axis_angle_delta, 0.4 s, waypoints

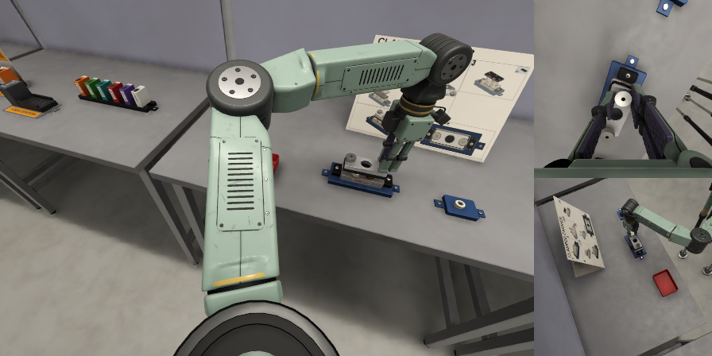R 637 -358 91, 0 0 -100, -100 7 0, 26. Camera 235 -9 497, 68 -7 -73, -11 -99 0

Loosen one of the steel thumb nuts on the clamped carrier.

position: 0.0 0.0 0.2; rotation: 0.00 0.00 1.00 55.5; gripper: 0.0
